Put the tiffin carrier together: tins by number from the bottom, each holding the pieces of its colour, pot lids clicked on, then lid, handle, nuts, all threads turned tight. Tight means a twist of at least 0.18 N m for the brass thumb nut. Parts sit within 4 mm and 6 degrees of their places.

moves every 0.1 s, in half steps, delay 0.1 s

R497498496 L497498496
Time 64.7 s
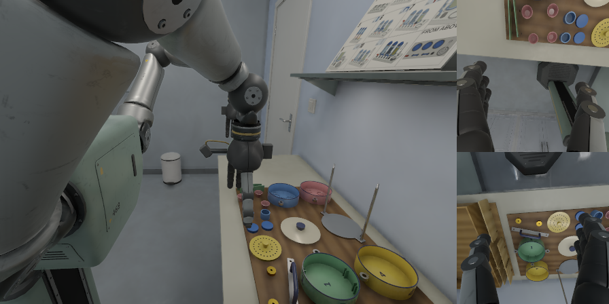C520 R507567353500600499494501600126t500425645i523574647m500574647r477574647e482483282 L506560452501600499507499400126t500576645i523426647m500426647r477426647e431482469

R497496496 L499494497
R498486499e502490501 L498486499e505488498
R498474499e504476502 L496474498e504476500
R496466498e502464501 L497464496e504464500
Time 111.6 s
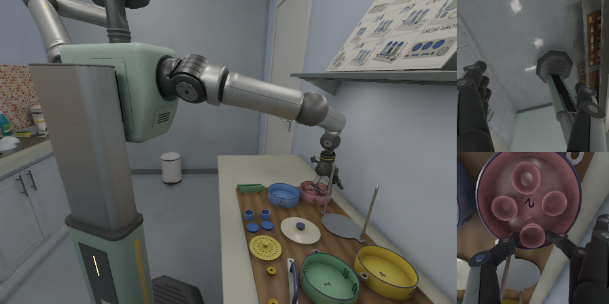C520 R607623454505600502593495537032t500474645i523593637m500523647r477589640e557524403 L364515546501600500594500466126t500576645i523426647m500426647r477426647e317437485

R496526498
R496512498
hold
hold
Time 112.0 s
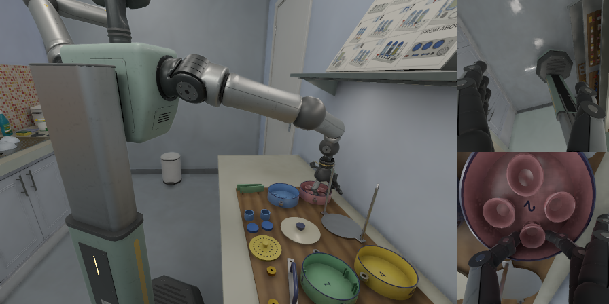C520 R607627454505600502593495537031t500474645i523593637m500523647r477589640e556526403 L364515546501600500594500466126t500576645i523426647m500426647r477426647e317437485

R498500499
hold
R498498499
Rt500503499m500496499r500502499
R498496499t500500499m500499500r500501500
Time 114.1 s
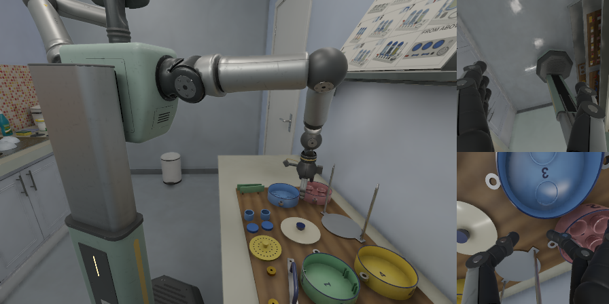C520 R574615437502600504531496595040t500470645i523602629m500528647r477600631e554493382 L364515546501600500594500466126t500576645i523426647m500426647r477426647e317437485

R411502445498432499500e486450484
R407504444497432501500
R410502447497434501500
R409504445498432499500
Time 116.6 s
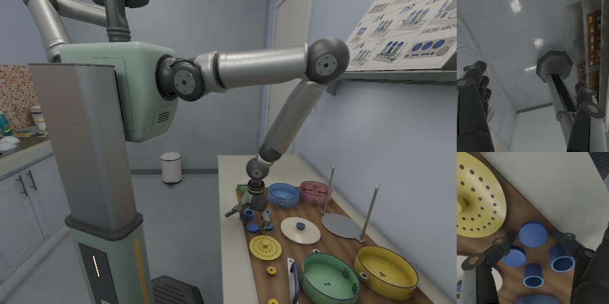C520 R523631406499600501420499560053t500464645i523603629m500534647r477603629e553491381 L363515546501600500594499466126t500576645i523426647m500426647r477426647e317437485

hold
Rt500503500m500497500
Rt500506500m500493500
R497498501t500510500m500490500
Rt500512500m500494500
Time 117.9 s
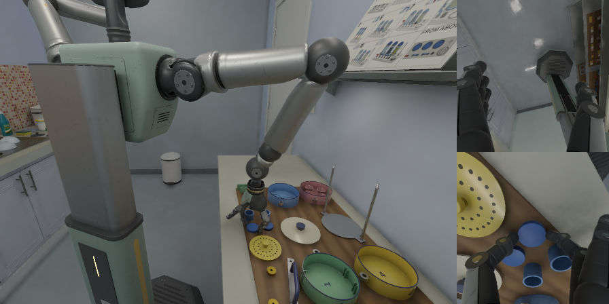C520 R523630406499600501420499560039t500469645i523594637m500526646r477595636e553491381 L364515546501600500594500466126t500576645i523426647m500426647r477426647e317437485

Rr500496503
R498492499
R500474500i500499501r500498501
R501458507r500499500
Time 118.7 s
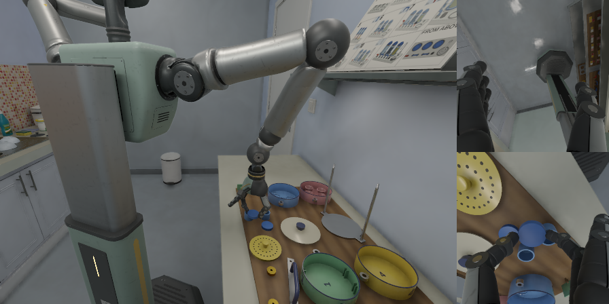C520 R524619414499600501420499560039t500470645i523590639m500526646r477588640e551483380 L363515546501600500594499466126t500576645i523426647m500426647r477426647e317437485

R502494559500502500500
R502498537
R501498516
hold
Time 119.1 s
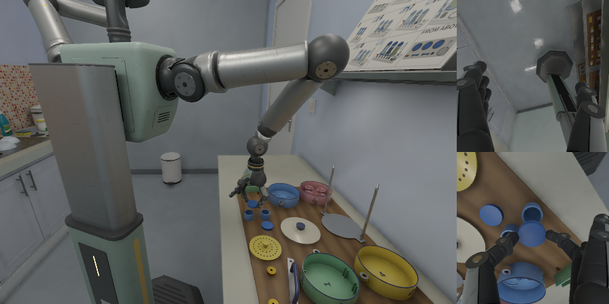C520 R524617426499600501421498561039t500470645i523590639m500526646r477583642e553490381 L364515546501600500594500466126t500576645i523426647m500426647r477426647e317437485

hold
hold
hold
R490510488
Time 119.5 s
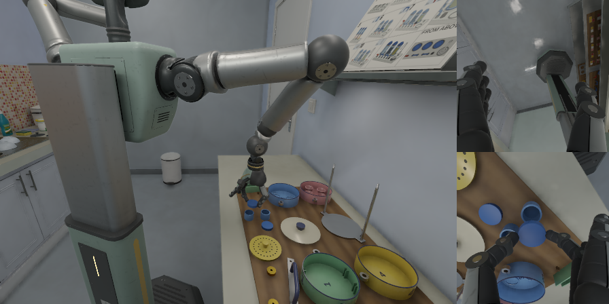C520 R524617426499600501421499561039t500470645i523590639m500526646r477583642e553490381 L363515546501600500594499466126t500576645i523426647m500426647r477426647e317437485

R482520478
R481526480
R486526484
R492522489
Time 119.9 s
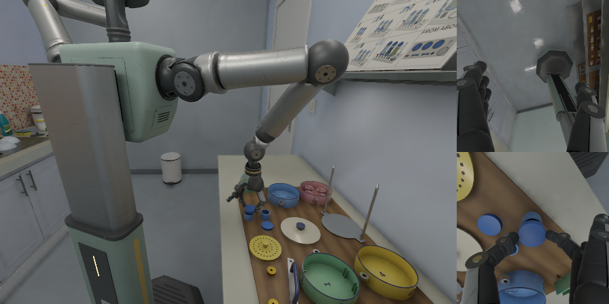C520 R521622423499600501421499561039t500470645i523590639m500526646r477583642e554492382 L363515546501600500594499466126t500576645i523426647m500426647r477426647e317437485

R497514496
R498506499
hold
hold
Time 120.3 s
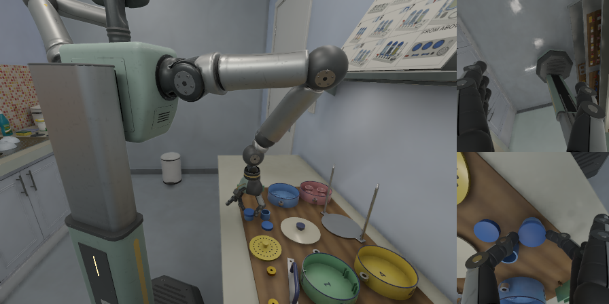C520 R521625422499600501421499561039t500470645i523590639m500526646r477583642e554495382 L364515546501600500594499466126t500576645i523426647m500426647r477426647e317437485

hold
R498498499t500503499m500496499
R498496499t500499500m500499500
Rm500501500
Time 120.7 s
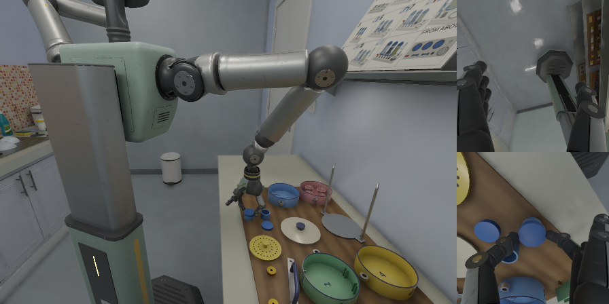C520 R521625422499600501421499561040t500469645i523590639m500527647r477583642e554495382 L364515546501600500594500466126t500576645i523426647m500426647r477426647e317437485

Rt500499500
Rt500499500m500501500
R498496499m500501500
R498486499498500499500t500497500m500503500
R500476500499500497500t500498500m500502500
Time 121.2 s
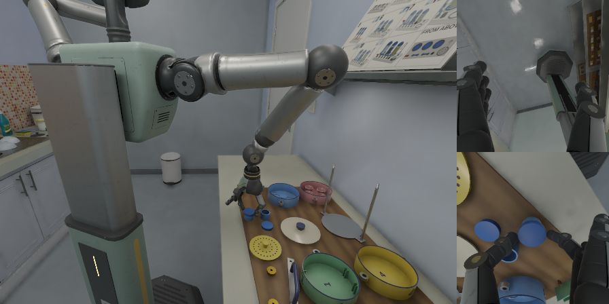C520 R521623422499600500421499561044t500467645i523590639m500529647r477583642e554494382 L364515546501600500594500466126t500576645i523426647m500426647r477426647e317437485

R498482499499500497500t500499500i500505496m500503500r500508495
Ri500506496r500514492
Ri500505497m500501500r500515490
Ri500509493r500511492
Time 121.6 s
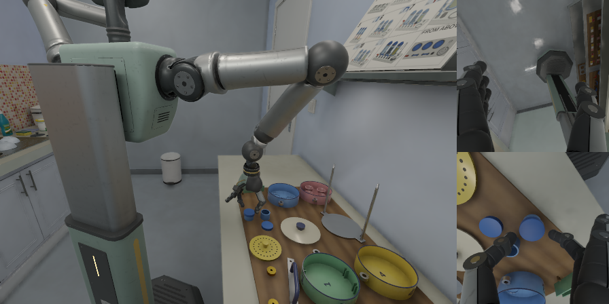C520 R521621422500600500421500561047t500466645i523594636m500531647r477596635e554493382 L363515546501600500594499466126t500576645i523426647m500426647r477426647e317437485

Rt500502500i500508493m500498500r500507494
R498496499t500505500m500495500r500506495
Rt500509500m500491500
Rt500511500m500489500
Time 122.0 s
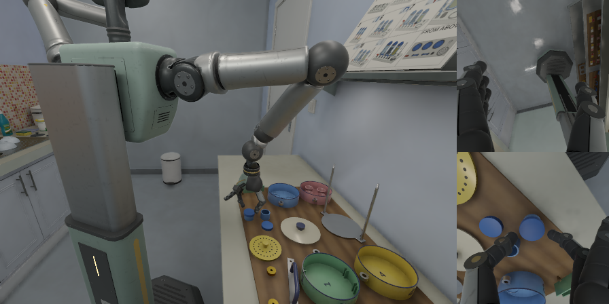C520 R521621422500600500421500561039t500470645i523599632m500527647r477602630e554493382 L364515546501600500594500466126t500576645i523426647m500426647r477426647e317437485

R499498497t500512500m500489500
Rt500505499m500493498
Rt500514495i500501499m500479492r500497502
Rt500502500i500504497m500498500r500500499
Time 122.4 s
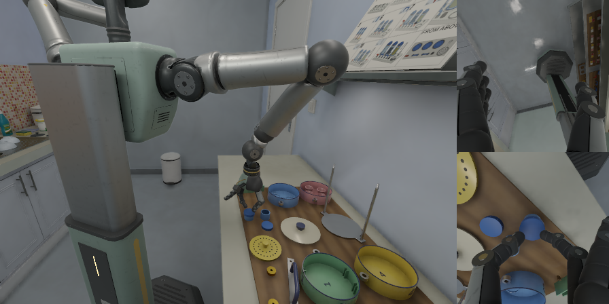C520 R521621422500600500421500561016t500480644i523599633m500514645r477602630e554492382 L364515546501600500594500466126t500576645i523426647m500426647r477426647e317437485

R498500499t500503500m500498500r500501499
R498506499t500511497i500501499m500488495r500498502
R499514497t500499501i500502498m500504502r500501499
R499516497
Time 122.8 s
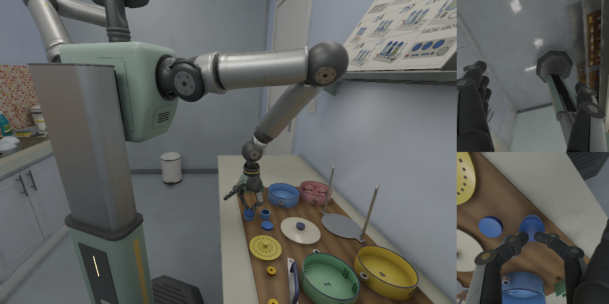C520 R521622422500600500421500561000t500488643i523601631m500505642r477601631e554494382 L363515546501600500594499466126t500576645i523426647m500426647r477426647e317437485

R499512497
R498510499t500496502m500506502
R498516499t500495502m500507502
Rt500494503m500508503
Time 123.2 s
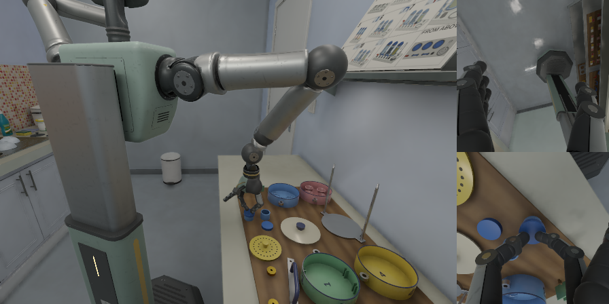C520 R521623422501600500421501561006t500486643i523603629m500510644r477602629e554495382 L363515546501600500594499466126t500576645i523426647m500426647r477426647e317437485

Rt500494503m500509504
Rt500493504m500510504
Rt500492504m500511504
R500510500t500489504m500514504
R500496500t500484504m500519504
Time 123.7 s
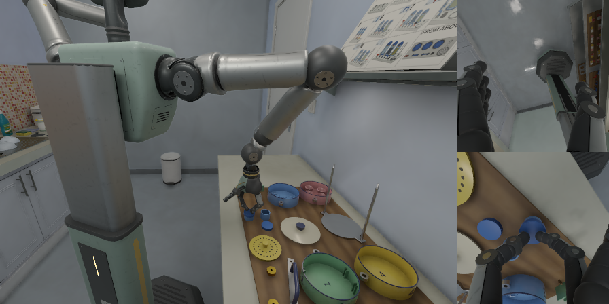C520 R521623422501600499421501561007t500486643i523603629m500512645r477602629e554495382 L363515546501600500594499466126t500576645i523426647m500426647r477426647e317437485

R501480498501506503500t500478503m500524503
R499472497501528503500t500477501m500524501
R498474499502550501500t500489499m500510499
R498486499502562501500t500494499
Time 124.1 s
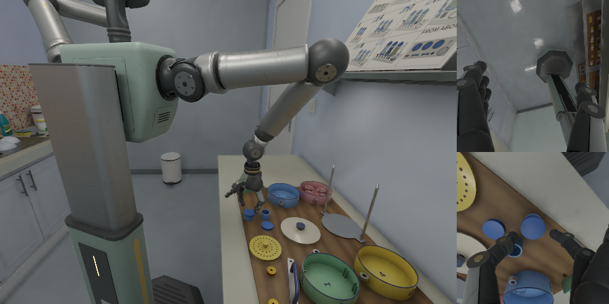C520 R521619422500600500435500576056t500464646i523603629m500538648r477602629e554490382 L364515546501600500594500466126t500576645i523426647m500426647r477426647e317437485

R498498499502568501500t500499499m500498499
R499504497502570501500
R501506498502568501500
R501506498500566500500m500499500
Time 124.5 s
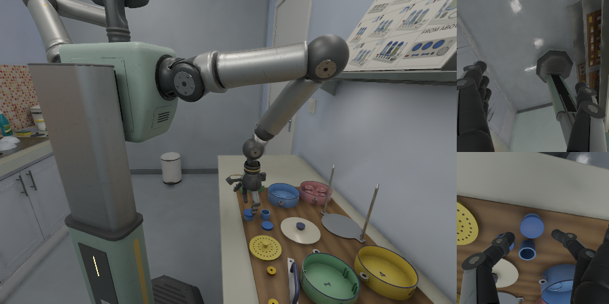C520 R521619422500600501482499598055t500463645i523603629m500536647r477602629e553490381 L363515546501600500594499466126t500576645i523426647m500426647r477426647e317437485

R499506497500560500500
R498504499502546501500
R496502498500530500500
R496500498500514500500
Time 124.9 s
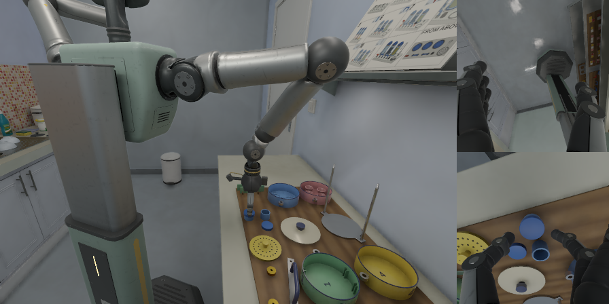C520 R521621422500600501517499598054t500463645i523603629m500535647r477602629e554491382 L364515546501600500594500466126t500576645i523426647m500426647r477426647e317437485

R498500499
hold
hold
R499512497
R499526497
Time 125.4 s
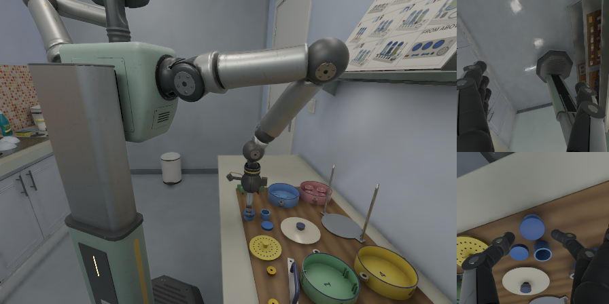C520 R521621422500600501519499598054t500463645i523603629m500535647r477602629e554491382 L364515546501600500594499466126t500576645i523426647m500426647r477426647e317437485

R499528497501502498500
R499522497
R500510500
hold
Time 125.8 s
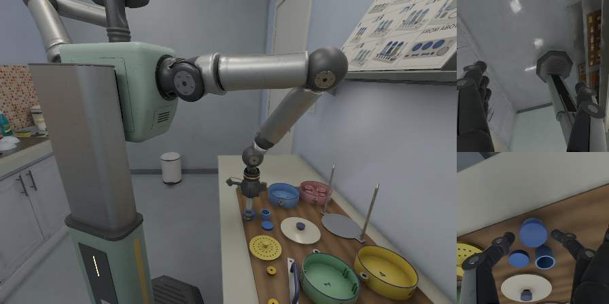C520 R521627421501600501520499598054t500463645i523603629m500535647r477602629e555497382 L364515546501600500594500466126t500576645i523426647m500426647r477426647e317437485

R498498499
hold
Rt500502500m500498500
R496498498t500506500m500494500
Rt500509500m500491500
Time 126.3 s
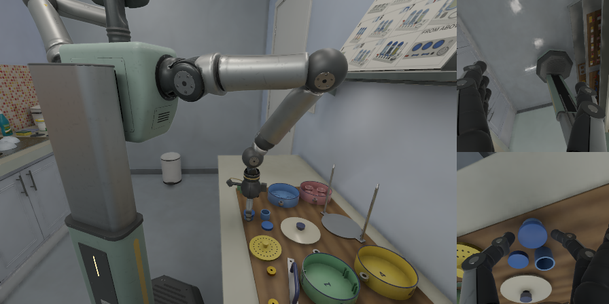C520 R521627422501600501520499598051t500464645i523603629m500534647r477602629e555497382 L364515546501600500594499466126t500576645i523426647m500426647r477426647e317437485

R498498499t500511500m500489500
Rt500503499m500496499r500500501
Rt500505498i500496504m500492497r500498502
Rt500505498i500494505m500491497r500494505
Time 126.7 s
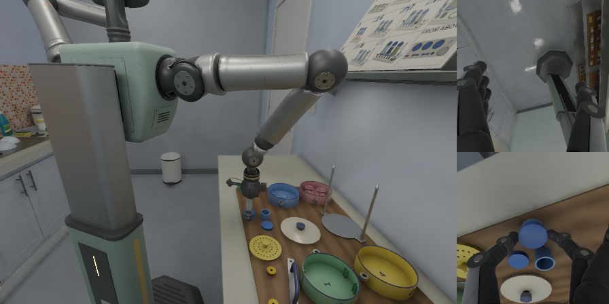C520 R521626422501600501520499598040t500470645i523602629m500528647r477602629e555497382 L364515546501600500594499466126t500576645i523426647m500426647r477426647e317437485

Rt500507499i500494505m500490498r500494505
Ri500494505r500494505
Ri500494505r500494505
Ri500493505m500491498r500493505
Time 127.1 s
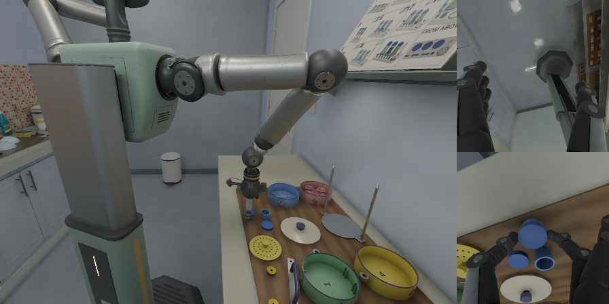C520 R521626422501600501520499598039t500470645i523595635m500527647r477595635e555497382 L364515546501600500594500466126t500576645i523426647m500426647r477426647e317437485

Ri500496503r500493505
Rr500493504
Ri500498501r500494504
Ri500499500r500495503
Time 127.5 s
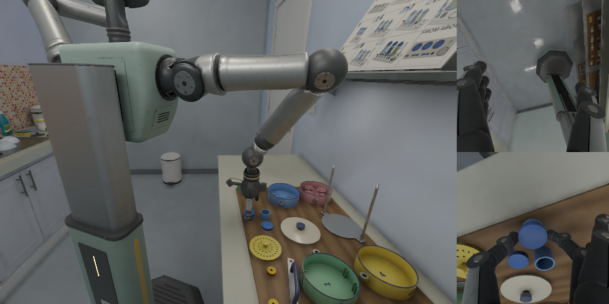C520 R521626422501600501520499598039t500471645i523591638m500527647r477588640e555497382 L364515546501600500594500466126t500576645i523426647m500426647r477426647e317437485

R498490499r500496502
R501470503i500497502r500498501
R514452513i500495503r500498501e492466489
R533440534e490472488
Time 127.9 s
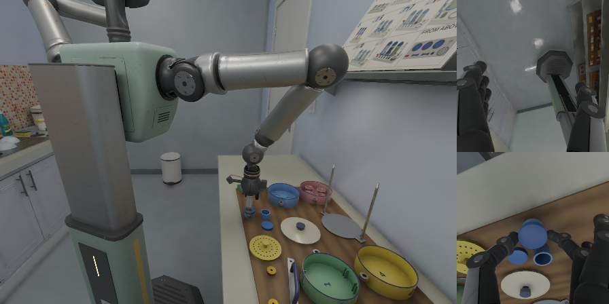C520 R522622422501600501519499598039t500471645i523589640m500527647r477584642e554494382 L364515546501600500594500466126t500576645i523426647m500426647r477426647e317437485

R552442554
R565456567500502500500
R573472573i500498501r500499500
R576484577500502500500
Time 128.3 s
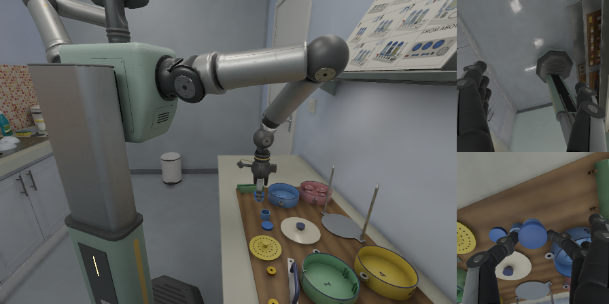C520 R534612435501600502520498598039t500471645i523585642m500527647r477583643e553490380 L363515546501600500594499466126t500576645i523426647m500426647r477426647e317437485

R576492577500502500500
R574500576500502500500
R564504569
R548510552
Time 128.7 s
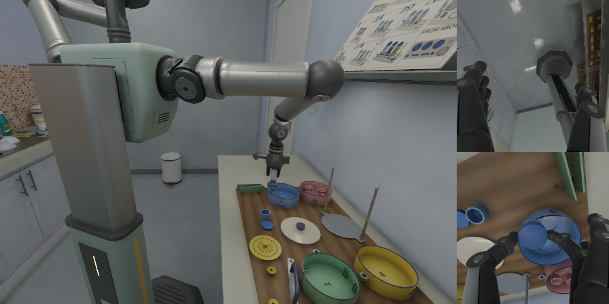C520 R552611454500600501522499598039t500471645i523583643m500527647r477582643e556506388 L364515546501600500594500466126t500576645i523426647m500426647r477426647e317437485

R531510533499502497500
R513504515
R501500503501500498500
hold
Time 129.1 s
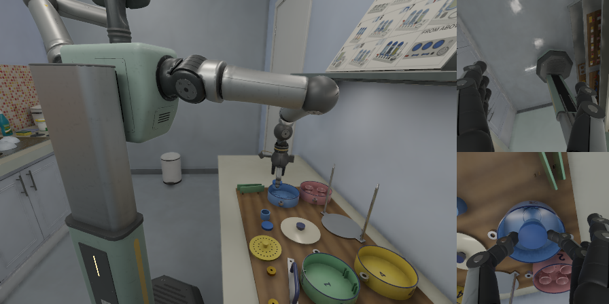C520 R556613459500600501522499597039t500471645i523583643m500527647r477582643e557512391 L364515546501600500594500466126t500576645i523426647m500426647r477426647e317437485

hold
hold
R496518498
R496538500
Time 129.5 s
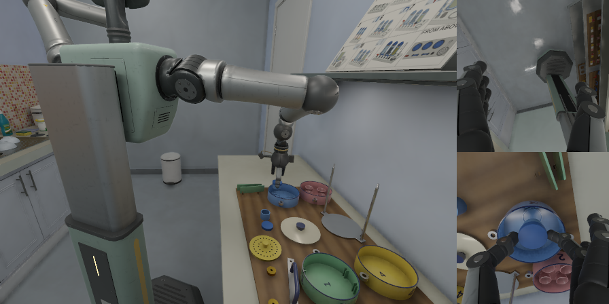C520 R556613459501600501522499597039t500471645i523583643m500527647r477582643e557511391 L364515546501600500594499466126t500576645i523426647m500426647r477426647e317437485

R496546498
R499544497
R498534499
R498520499
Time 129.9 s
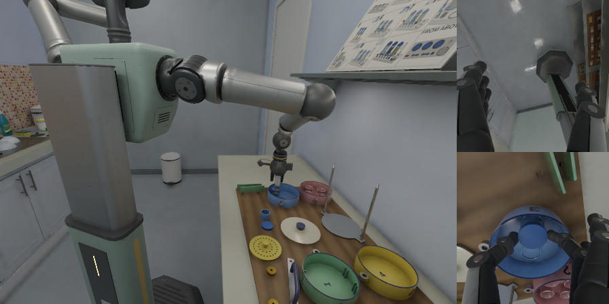C520 R556623459500600501522499597039t500471645i523583643m500527647r477582643e557516393 L364515546501600500594500466126t500576645i523426647m500426647r477426647e317437485

R496508498
hold
hold
R499498497t500503499m500496499
R499496497t500499500m500499500
